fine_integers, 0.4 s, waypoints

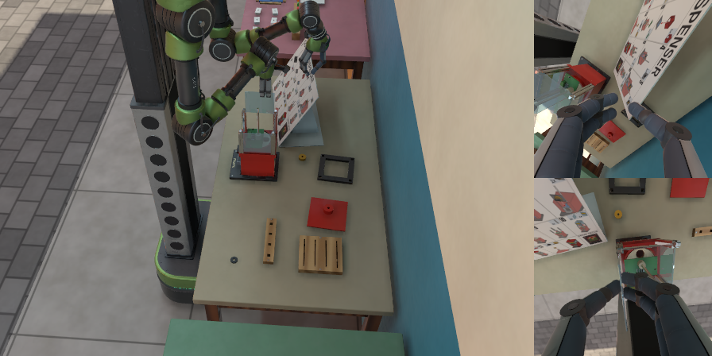R 270 69 332, 0 -2 -100, 0 -100 2, 0, tips 0 -9 144, 12 5 144, -12 5 145. L 428 214 338, -20 -17 -97, 84 47 -26, 14, tips 0 16 145, 12 -15 146, -12 -15 146. Base. Camera 405 -1455 1538, -6 67 -74, 100 9 0
27026,6886,33229,31181,11,-22,0,0,-891,14407,1151,456,14444,-1151,476,14478,42754,21382,33761,-15213,-26232,3832,1413,0,1591,14506,1151,-1520,14636,-1151,-1544,14606,0,0,0

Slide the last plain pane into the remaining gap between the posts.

27003,6826,29842,31188,8,-14,0,0,1948,12685,1152,-1706,13274,-1152,-1784,13220,42747,21379,33761,-15211,-26230,3821,1384,0,1665,14503,1152,-1554,14633,-1151,-1475,14606,-16,18,1
